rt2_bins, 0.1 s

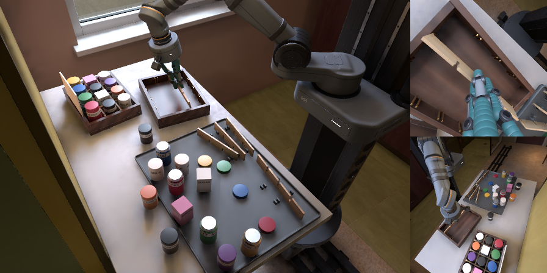R 410 -402 68, -23 4 -97, -96 15 23, 11. Camera 853 464 779, -38 -58 -72, -84 53 2

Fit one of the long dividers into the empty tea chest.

0 128 128 128 127 122 129 255
